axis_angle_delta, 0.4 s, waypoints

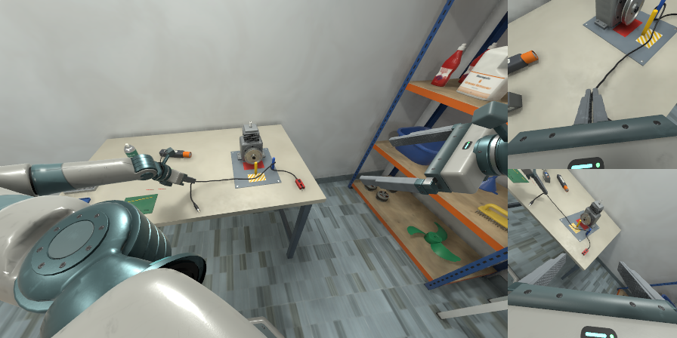R 580 20 375, 37 67 -64, 91 -13 39, 128. L 371 644 64, 60 12 -79, 22 -97 2, 5. Camera 118 56 646, 57 47 -67, 64 -77 0

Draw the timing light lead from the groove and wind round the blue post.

right rotation: 0.83 -0.51 0.20 0.1
left position: 1.6 2.4 -3.8; rotation: 0.79 -0.10 0.60 1.3; gripper: 0.0
